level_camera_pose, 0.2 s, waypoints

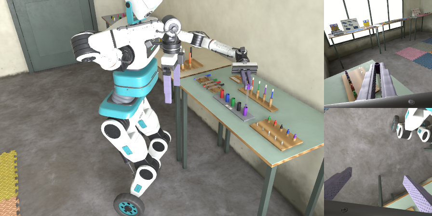R 18 562 1002, 0 100 0, 27 0 96, 128. L 399 712 1287, -6 24 -97, -100 0 7, 11. Base. Camera 890, -2 54 84, 100 4 0
R504641501500600500527500596128 L600678572494524403400500507011 B500500500

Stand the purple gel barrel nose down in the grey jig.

R505641501 L600688572494524403400500507008 B501500500
